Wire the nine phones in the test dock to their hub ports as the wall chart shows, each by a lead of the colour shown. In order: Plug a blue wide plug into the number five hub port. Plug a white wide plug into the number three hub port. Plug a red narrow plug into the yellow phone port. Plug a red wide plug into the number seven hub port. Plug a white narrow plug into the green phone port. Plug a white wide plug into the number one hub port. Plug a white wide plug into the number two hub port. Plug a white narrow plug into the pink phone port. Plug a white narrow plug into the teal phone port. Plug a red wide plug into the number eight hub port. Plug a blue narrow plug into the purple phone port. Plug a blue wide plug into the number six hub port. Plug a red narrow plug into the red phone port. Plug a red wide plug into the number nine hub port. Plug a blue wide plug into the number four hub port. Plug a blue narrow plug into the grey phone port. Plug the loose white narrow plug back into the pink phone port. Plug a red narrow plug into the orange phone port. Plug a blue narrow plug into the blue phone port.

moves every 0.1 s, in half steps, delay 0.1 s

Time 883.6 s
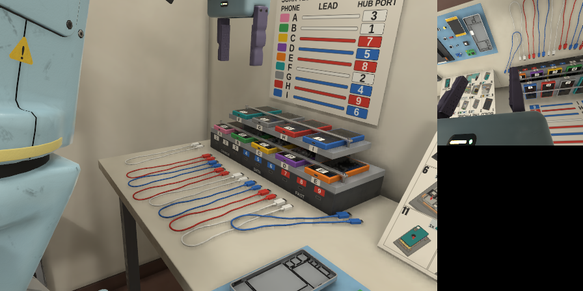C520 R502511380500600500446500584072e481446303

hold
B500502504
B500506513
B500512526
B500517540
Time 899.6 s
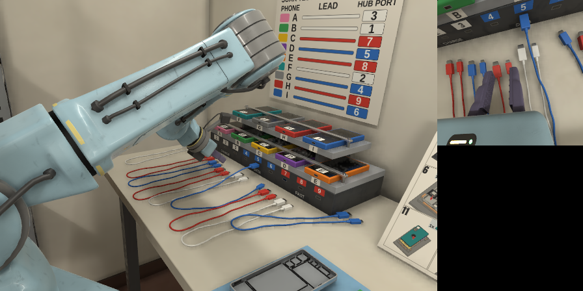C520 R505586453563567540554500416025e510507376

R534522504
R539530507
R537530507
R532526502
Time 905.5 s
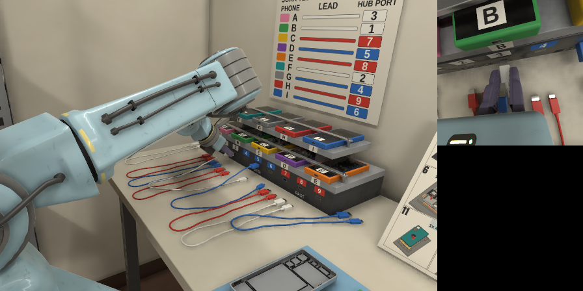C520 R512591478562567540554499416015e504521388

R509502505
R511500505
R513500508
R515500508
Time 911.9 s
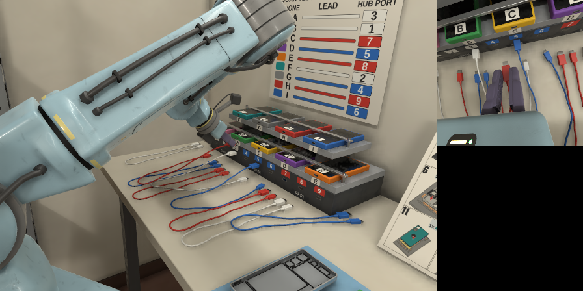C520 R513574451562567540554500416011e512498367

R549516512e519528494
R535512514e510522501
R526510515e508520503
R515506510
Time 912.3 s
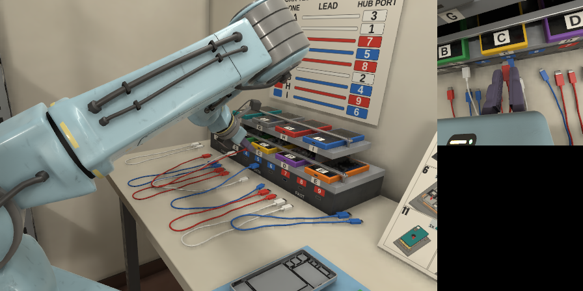C520 R525577454562568540554500416011e516504365

hold
hold
hold
hold
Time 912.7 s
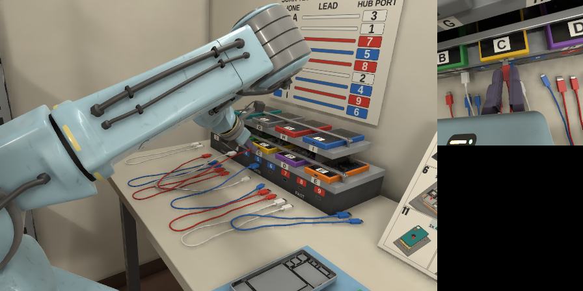C520 R527578455562567540554500416011e517506365

R500500500
R504500502
R506500503
R507502505
R509500505
R511500507
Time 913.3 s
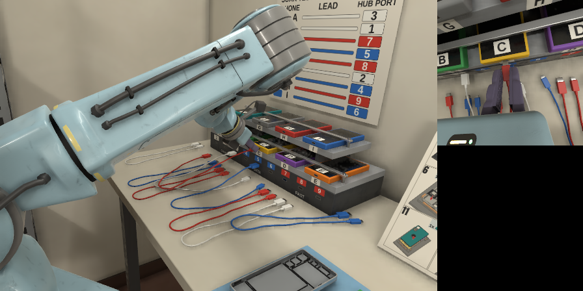C520 R528578455562567540555500416011e517506366

R513500508500502498500
R515500508
R517500510
R519500510
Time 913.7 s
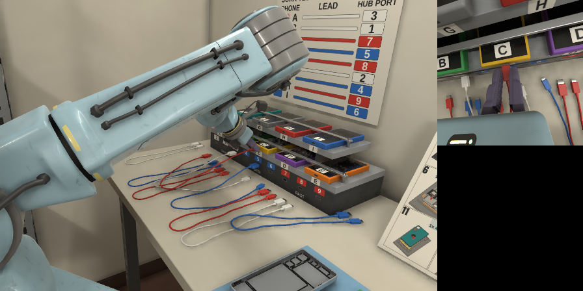C520 R529578456562568540554500416011e517506366

R521500511
R502502500500500500500
R502502500502500498500
hold
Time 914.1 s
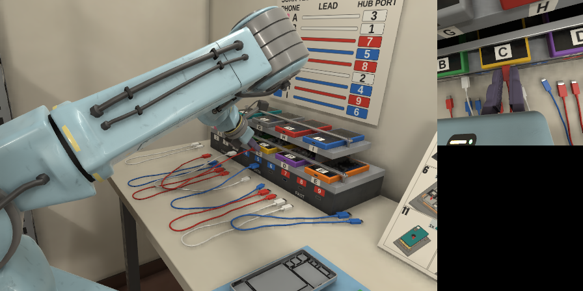C520 R529578457561568539554499416011e517506366

hold
hold
hold
R502500500500502500514
R502500500500502500513
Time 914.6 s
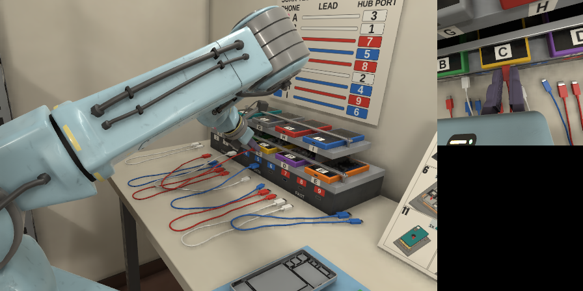C520 R529578457562567540555500416011e517506366

R502500500
hold
R495494495
R483480488
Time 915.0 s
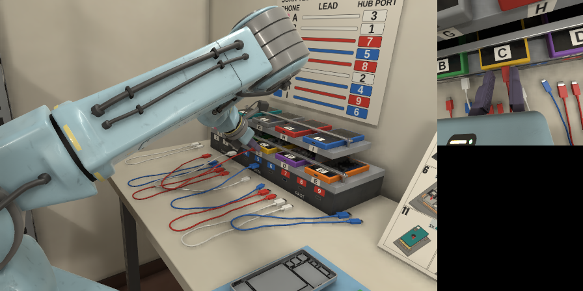C520 R529578457562567540554500416025e517506366

R467472490
R445480507500498500500e478478515
R428500530e471500541
R419518551500498500500e462518564
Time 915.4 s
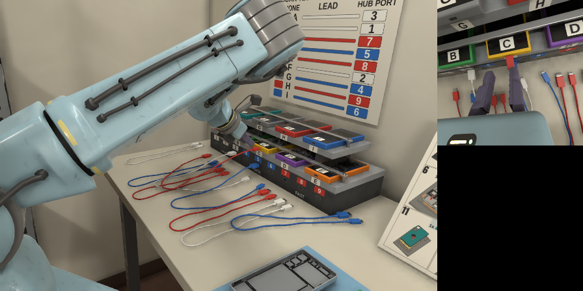C520 R522574456562567540554500416025e514501367

R416530562500498500500e455530575
R414534566500496500500e448536578
R414532564e445538574
R414532564500498500500e441540572
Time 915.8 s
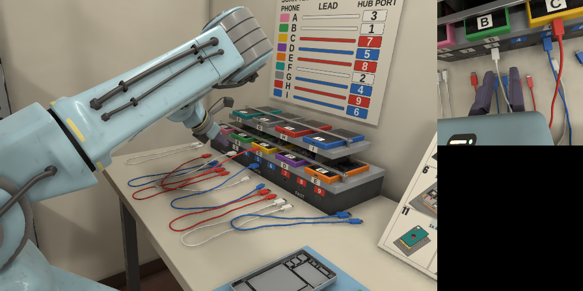C520 R505579468561567541556500417025e504507382

R422530559500498500500e444538562
R440524547500496500500e454530547
R462516530e470522529
R482506512e486510512
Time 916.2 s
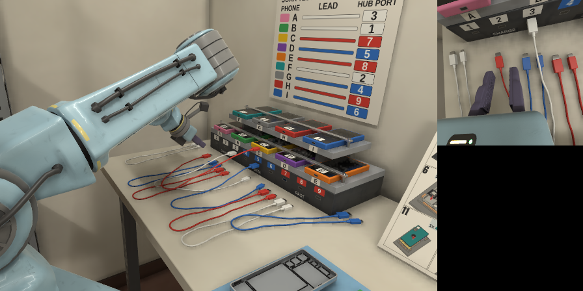C520 R488585481561567542557500418025e493514395

Re498504504
hold
hold
R509512507500500500497
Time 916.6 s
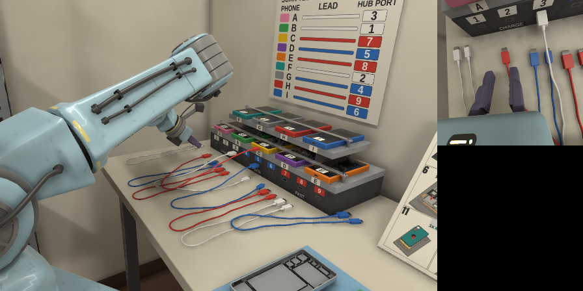C520 R486586482560567543558500418025e491516397

R518522514500498500500
R526530521
R528532521500498498500
R524532519
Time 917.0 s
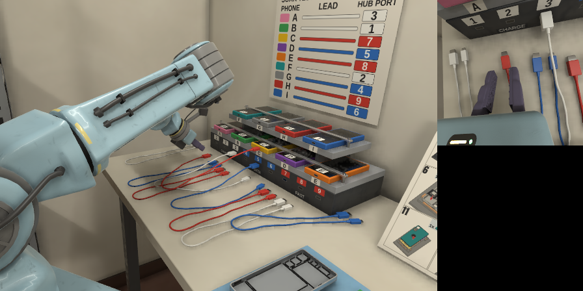C520 R490590485560567543558500419022e492520397

R519528512500498500500
R511520507
R507518505
R502512502
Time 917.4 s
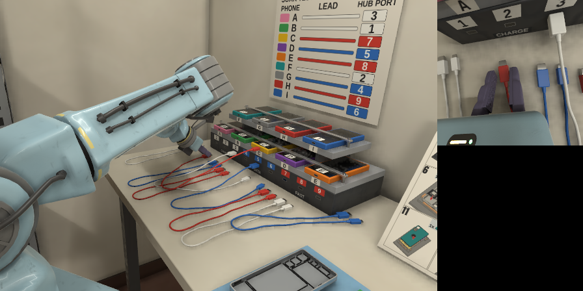C520 R494596488560567543559499419022e492526399

Re504508498
hold
R500500502500500500487
hold
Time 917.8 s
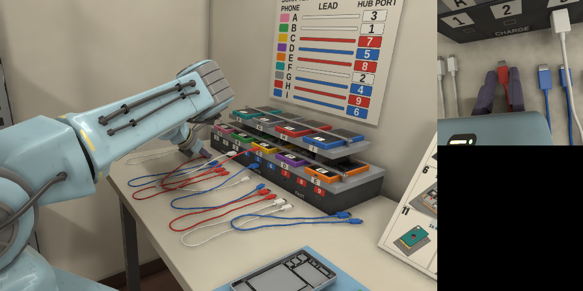C520 R494597488560567544559499419022e493527399

R500502500
hold
hold
hold
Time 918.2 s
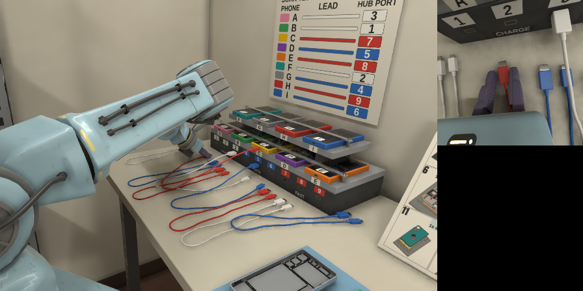C520 R494597488560567544559500420017e492527399

hold
hold
hold
hold
R498482498
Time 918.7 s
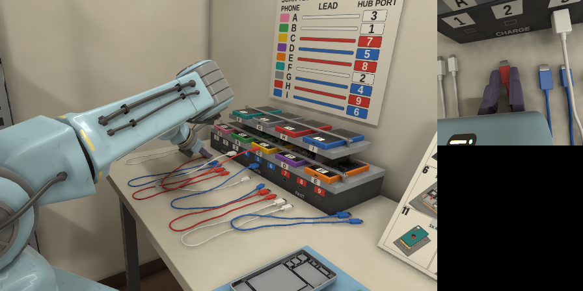C520 R494597488560567544559500420015e492527399

R495462495
R490438487
R485428472e509440477
R480424451e514428467
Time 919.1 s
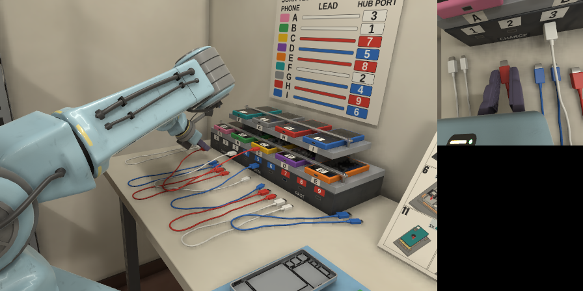C520 R492588486560567544559500420015e492521397

R478428435500502500500e513420459
R481432423e512416453
R490438414e513418445
R507450408500504502500e520424438
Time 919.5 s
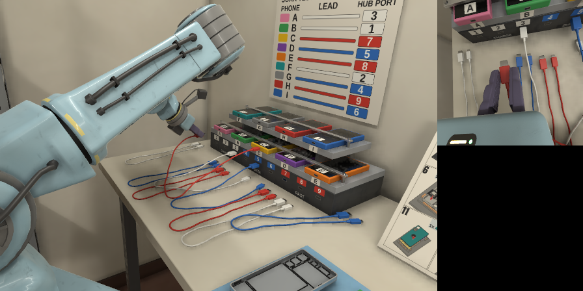C520 R488573471560567544559500419015e495504389

R524464404e524436432
R537478406498504500500e531448427
R548488405e535460424
R557498410e540470422
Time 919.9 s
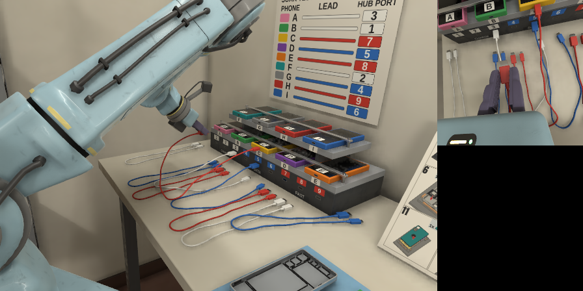C520 R494566451561567542557500418015e501490374

R565506415500502500500e542482422
R572516424e545496427
R574526438500502500500e546512437
R576538455e546528449
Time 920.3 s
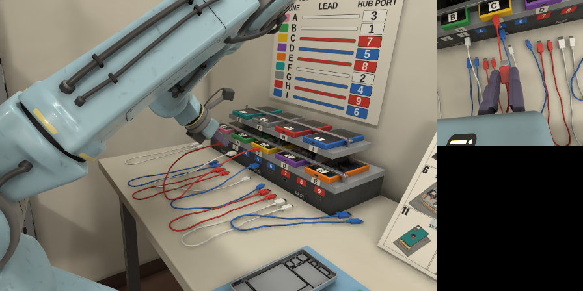C520 R508568434562567542556500417015e510486357

R574546469500502500500e545540461
R573550483500502500500e544550471
R571554492500502500500e541556481
R571556498500502500500e538560484
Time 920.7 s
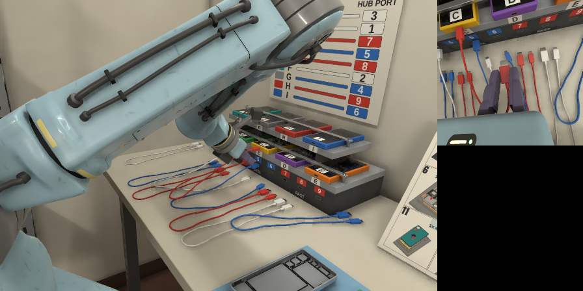C520 R524578428562567541555500417015e519494348

R566556502e534560486
R556544505e525550491
R543530509e517536496
R535520512e510526501
